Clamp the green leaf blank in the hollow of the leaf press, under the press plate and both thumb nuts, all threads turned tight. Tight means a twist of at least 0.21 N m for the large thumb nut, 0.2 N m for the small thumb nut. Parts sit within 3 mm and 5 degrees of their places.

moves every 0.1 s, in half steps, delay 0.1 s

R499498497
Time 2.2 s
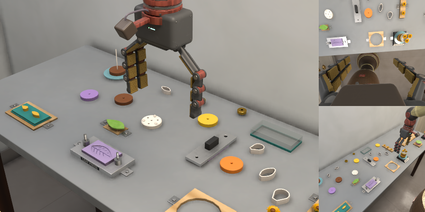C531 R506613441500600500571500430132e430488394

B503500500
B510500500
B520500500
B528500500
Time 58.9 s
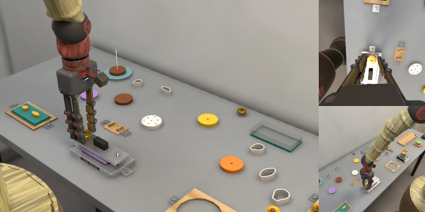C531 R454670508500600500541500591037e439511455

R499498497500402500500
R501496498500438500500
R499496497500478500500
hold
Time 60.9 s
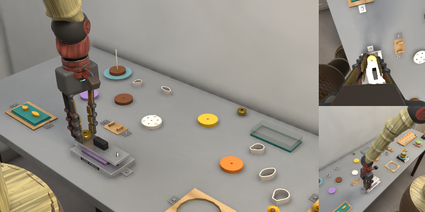C531 R454670508500600499589500545031e439511455

R501498498500610500500
R501498498500608500500
R501498498501608498500
R501498498501610498500
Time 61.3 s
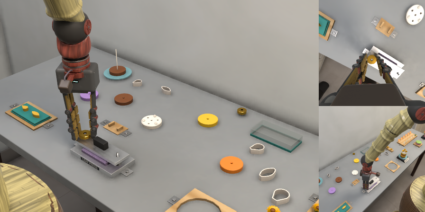C531 R454670508500600499594500466031e439511455

R501498498501610498500
R501498498501608498500
R501498498500604500500
R501498498500586500500
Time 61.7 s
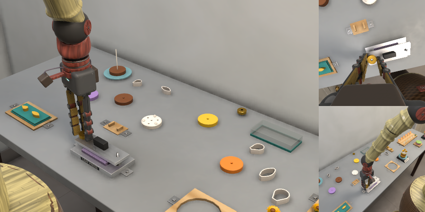C531 R454670508499600500540500408031e440512455

R501496498498566499500
R501496498499548497500
R501496498501536498500
R501496498500524500500
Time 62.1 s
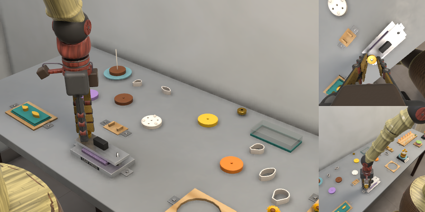C531 R454670508500600500502500400031e439512455

R501496498500518500500
hold
hold
hold
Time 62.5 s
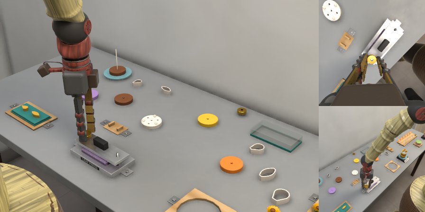C531 R454670508500600499495499400031e439512455

R501496498500502500510
R502496496500502500507
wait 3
R499498497
hold
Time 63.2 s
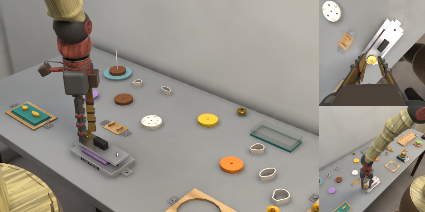C531 R455670508500600499494499400038e440512455

hold
hold
R502480496
R509464500
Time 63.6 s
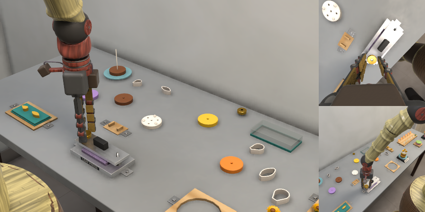C531 R454670508500600499494499400038e439511454

R539452511500494500500
R571452522500484500500
R602466537502464501500
R616488540500446500500
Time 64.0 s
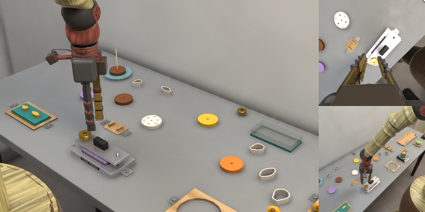C531 R465660512500600500503500400038e445509452

R621498542500434500500
R621498542501428498500
R622496540501428498500
R620496539501428498500
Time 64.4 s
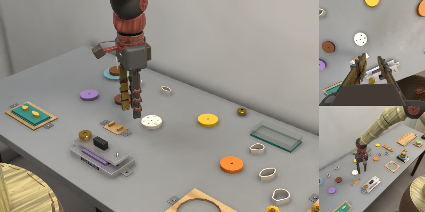C531 R492660521499600499550500414038e459517458

R622496540503428499500
R621498542503428499500
R621498542503428497500
R621498542502426496500
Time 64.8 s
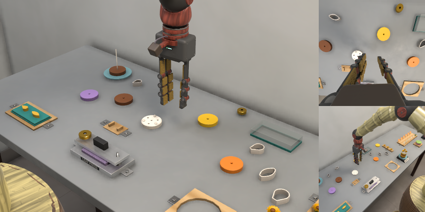C531 R519660531498600500588501452038e473528464

R621496542501426498500
R620498541503430499500
R616508540503442497500
R607518535502456496500
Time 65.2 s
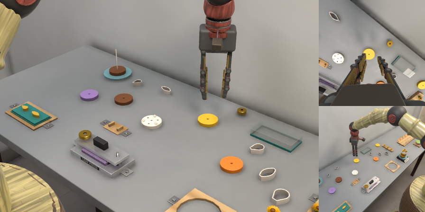C531 R546660540498600500600502503038e487545469

R578538527501474498500
R545556516
R517552506503498497500
R503532499
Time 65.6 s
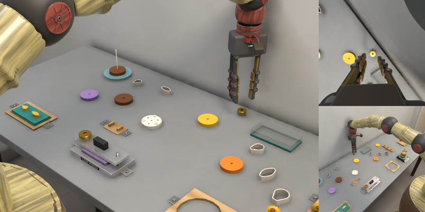C531 R561670545500600501598499520038e494561472

R498516499
hold
hold
hold
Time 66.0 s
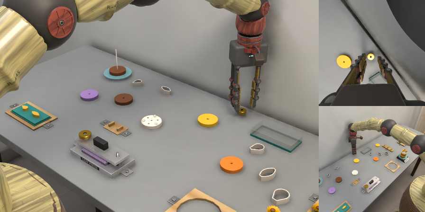C531 R561674546500600500598500520038e495564473

hold
hold
R496504498
R494510499
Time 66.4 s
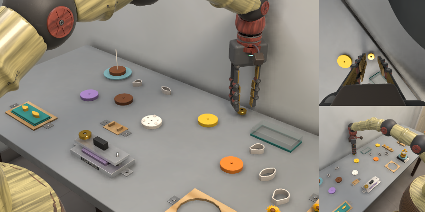C531 R561674545500600500598500520038e495564473

R494516499
R496518500
R497516497
R497506497
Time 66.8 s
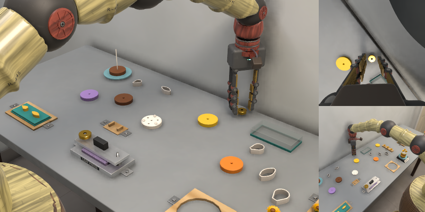C531 R560678546500600500598500520038e495567474

R500498496
hold
hold
R499496497
R499496497500498500482
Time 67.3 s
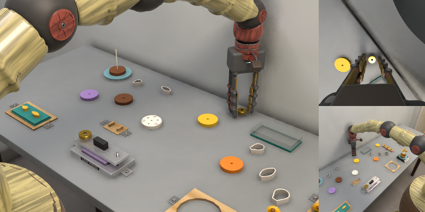C531 R560679546500600500598500520038e495567474

hold
R499496497500500500500
hold
hold
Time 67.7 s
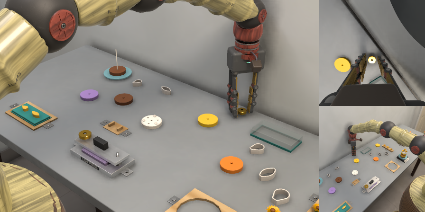C531 R560679546500600500598500520031e495567474

R498496495
hold
hold
hold
hold
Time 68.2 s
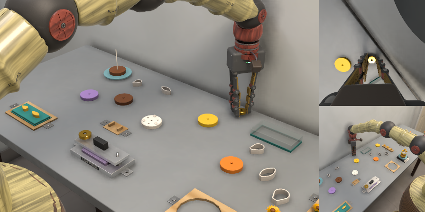C531 R560679546500600500598500520025e495567474

R499482497
R497462497
R491432491500496500500
R480412482500490500500
R457418465500470500500
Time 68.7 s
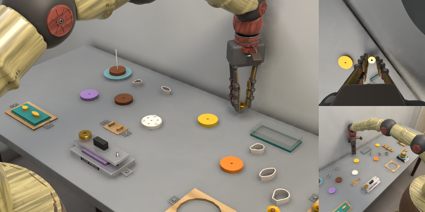C531 R559670545500600500597500522025e492556472

R434442448500450500500
R416468438499434502500
R406484431499422502500
R400496426497416501500
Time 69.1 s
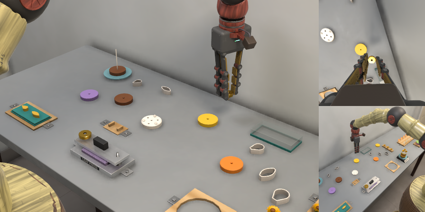C531 R543659534500600501581499559025e482534464

R398498425497416501500
R400496426499416502500
R400496426499416502500
R400496426499416502500
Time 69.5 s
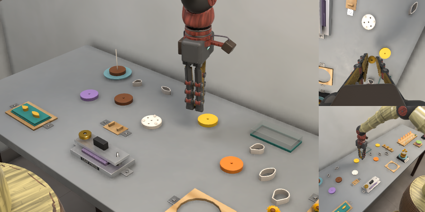C531 R521659519501600501530499596025e469519455

R400496426499416502500
R400496426499416502500
R400496426497416501500
R402498427497422501500
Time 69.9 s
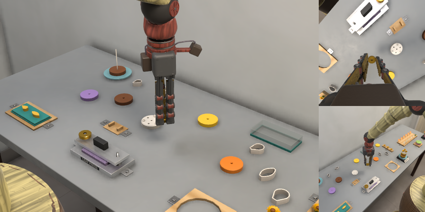C531 R499659503501600501467499594025e457509445

R405500428499432502500
R418510439498452504500
R438520452499476502500
R463526470499492502500
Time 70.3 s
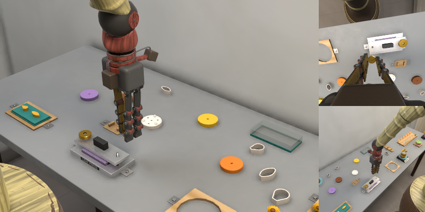C531 R480661489501600500430500571025e449505440

R484522486
R495514496
hold
R501496498
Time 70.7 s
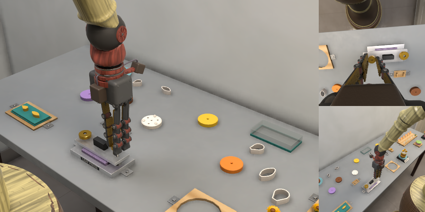C531 R476666487500600500429500570025e449506441

hold
hold
R501500498
R501504498
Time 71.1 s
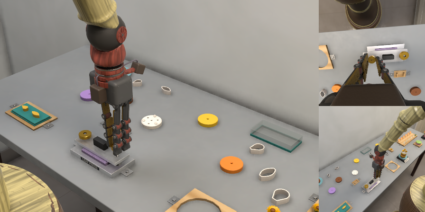C531 R476666487500600500429500570025e449506441

R501506498
R501506498
R499506497
R500506496
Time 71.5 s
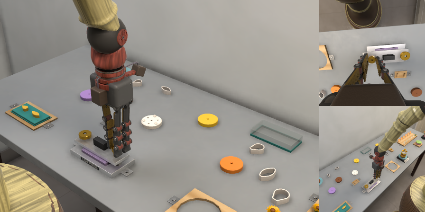C531 R476668487500600500429500570025e450508442

R500506496
R499506497
hold
R499500497
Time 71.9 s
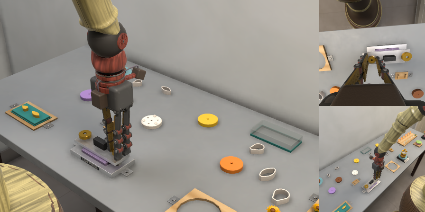C531 R476669487500600500429500570025e451508443

hold
hold
R499500497500546500500
R499500497500592500500
R499500497500608500500
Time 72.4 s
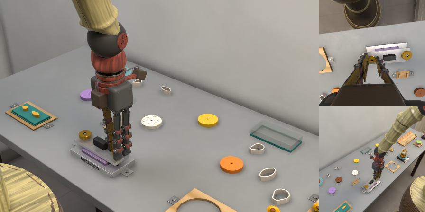C531 R476669487500600500447500585025e451509443

R499500497500608500500
R499500497500610500500
R499500497500610500500
R499500497500610500500
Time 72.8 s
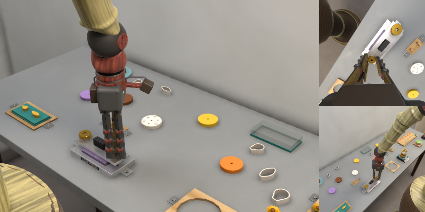C531 R476669487500600500525500597025e451509443

R499500497500610500500
R499500497500610500500
R499500497500610500500
R499500497500610500500
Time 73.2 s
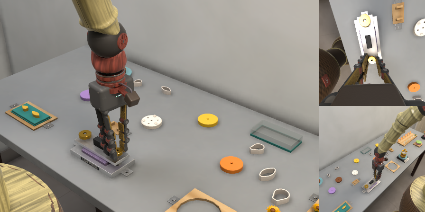C531 R476669487500600500588500548025e451509444

R499500497500610500500
R499500497500610500500
R500500496500608500500
R500500496500610500500
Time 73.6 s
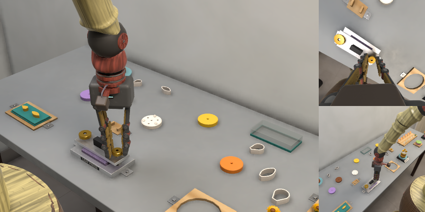C531 R477669487500600500595500469025e451509444

R500500496500610500500
R500500496500610500500
R499500497500610500500
R499500497500610500500
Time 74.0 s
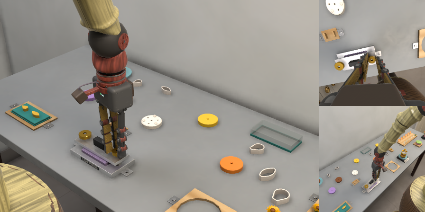C531 R477669487500600500542500409025e451509444

R499500497500610500500
R499500497500610500500
R499500497498610499500
R499500497498610499500
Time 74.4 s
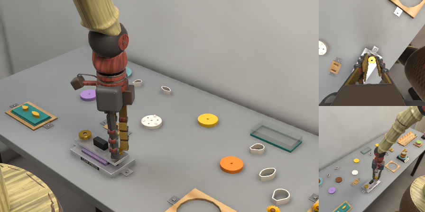C531 R477669487500600500462500407025e451509444

R499500497500608500500
R500500496501610498500
R499500497501610498500
R499500497500610500500
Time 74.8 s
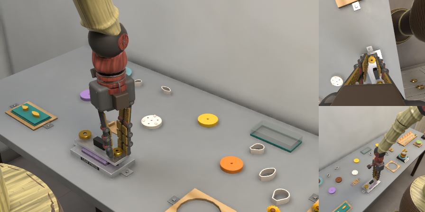C531 R476669487500600500407500464025e451509444

R499502497500602500510
R500500496500568500507
R500500496500530500500
R500500496500510500500
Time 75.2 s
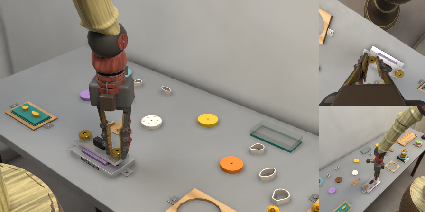C531 R476669487500600500403500523025e451509444

hold
hold
hold
hold
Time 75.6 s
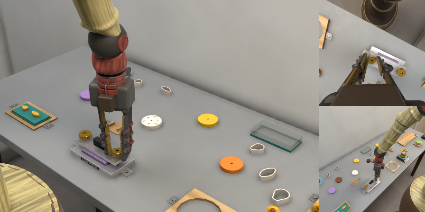C531 R476670487500600500403500526032e451509444

hold
R500496500500454500500
R500496500500410500500
R501496498500392500500
R499496497502392501500
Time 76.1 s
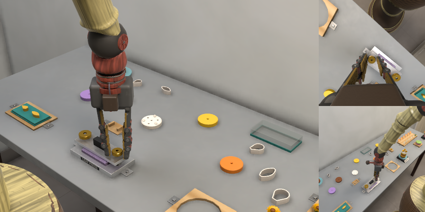C531 R476670487500600500402500483032e451509444

R499496497502392501500
R501496498500392500500
R501496498500390500500
R501496498500390500500
